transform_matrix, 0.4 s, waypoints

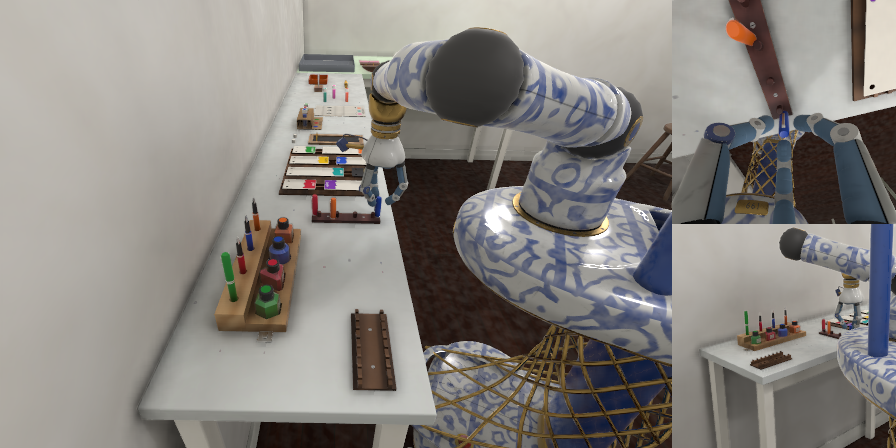R 407 7 61, 0 0 -100, -36 -93 0, 27, tips 0 -22 146, 19 10 146, -19 11 146. Base. Camera 193 695 471, 35 -75 -56, -90 -43 2
matrix: 0.934 -0.356 -0.002 0.407 -0.356 -0.934 -0.001 0.007 -0.001 0.002 -1.000 0.061; gripper: 0.027; thumb: 0.000 -0.022 0.146; index: 0.019 0.010 0.146; middle: -0.019 0.011 0.146
base: 0.000 0.000 0.000

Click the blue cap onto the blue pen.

matrix: 0.934 -0.356 0.000 0.406 -0.356 -0.934 -0.001 0.007 0.000 0.001 -1.000 0.056; gripper: 0.023; thumb: 0.000 -0.018 0.146; index: 0.015 0.008 0.146; middle: -0.015 0.009 0.146
